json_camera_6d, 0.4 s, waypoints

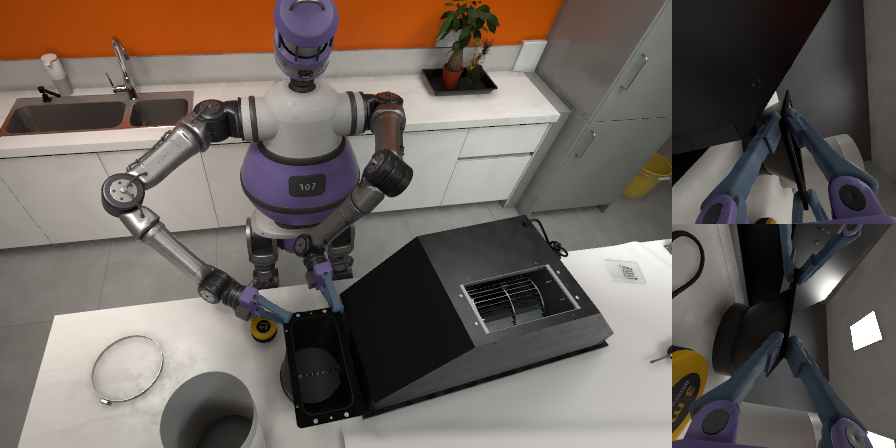R -126 237 1015, 91 35 -22, 6 -64 -76, 2. L 2 217 1041, 38 72 -58, 6 -64 -76, 2. Camera 1034, 6 -64 -76
{"right": {"position": [-0.126, 0.237, 1.015], "rotation": [0.405, -0.682, 0.609, 0.062, -0.644, -0.762], "gripper": 0.002}, "left": {"position": [0.002, 0.217, 1.041], "rotation": [0.925, -0.253, 0.285, 0.061, -0.641, -0.765], "gripper": 0.002}}

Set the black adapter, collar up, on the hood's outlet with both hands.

{"right": {"position": [-0.130, 0.228, 1.008], "rotation": [0.415, -0.702, 0.578, 0.054, -0.615, -0.787], "gripper": 0.000}, "left": {"position": [-0.002, 0.208, 1.033], "rotation": [0.929, -0.255, 0.269, 0.058, -0.617, -0.785], "gripper": 0.000}}
